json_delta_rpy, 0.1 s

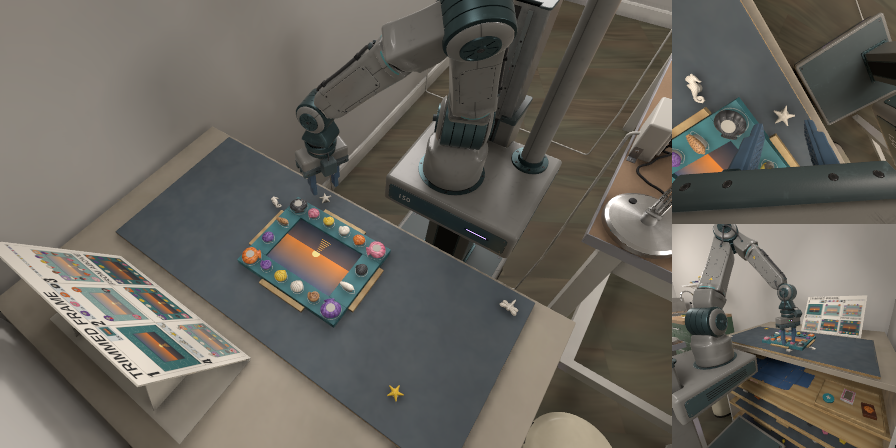R 303 -219 71, 1 0 -100, -89 45 -1, 46. Base. Camera 817 228 864, -45 -37 -82, -59 81 -4

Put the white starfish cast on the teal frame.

{"arm": {"position": {"x": 0.1, "y": 0.1, "z": -10.7}}}
